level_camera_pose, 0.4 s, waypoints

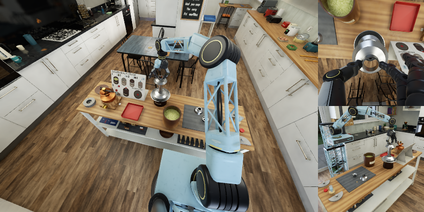R 15 625 803, -4 100 1, -97 -4 23, 44, tips 0 -35 175, 30 95 176, 0 32 178, -30 95 177. Base. Camera 994, 0 80 60, 100 0 0
R504656451496600501403496523044t500500500i500500500m500500500r500500500 B500500500

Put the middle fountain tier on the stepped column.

R504675451496600502403496523029t500520494m500470490
